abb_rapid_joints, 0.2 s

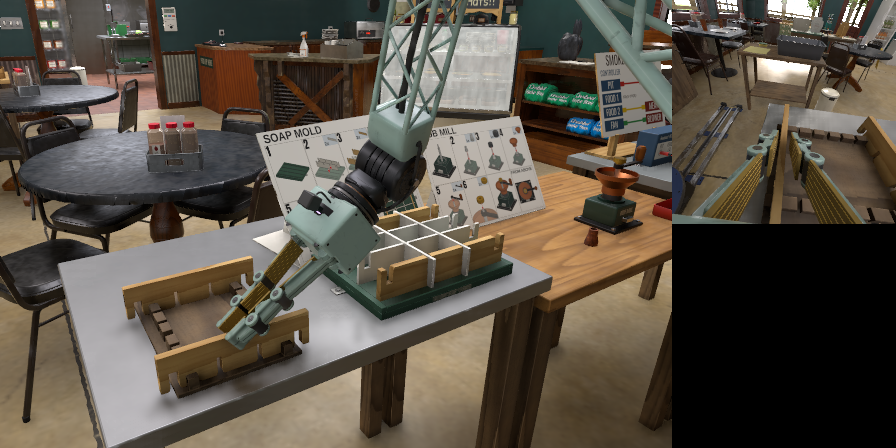R joints 14 49 110 63 60 23, 740 94 76, 0 80 -61, 100 1 0, 23. Torso joints 146. Base. Camera 117 307 510, 79 -48 -38, -52 -85 1
MoveAbsJ [13.9,49.3,109.6,62.6,60.4,23.3], vmax, fine, tool0;
g_MoveTo 23.0;
Set_torso [146.0];
Set_base [0.0,0.0,0.0];

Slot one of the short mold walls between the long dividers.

MoveAbsJ [13.8,49.2,109.6,62.5,60.1,23.5], vmax, fine, tool0;
Set_base [0.0,-0.1,0.0];
